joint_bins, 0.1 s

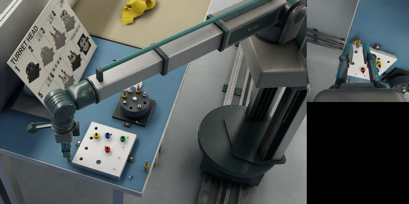R joints -28 89 212 212 0 -89 28, 831 416 874, 0 0 -100, 0 -100 0, 23. Torso joints 622. Camera 724 1187 2065, -13 -62 -78, -99 12 7

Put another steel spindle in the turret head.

128 127 128 128 128 129 128 60 128
